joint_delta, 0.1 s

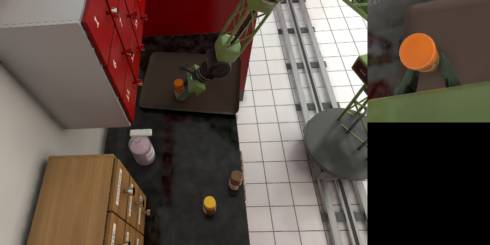R joints 14 46 109 -1 -18 1, 960 -228 31, 66 -16 -73, -24 -97 0, 42. Torso joints 690. Camera 1078 486 1030, -8 -50 -86, -95 30 -8

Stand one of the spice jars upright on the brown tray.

R500501500500499500518
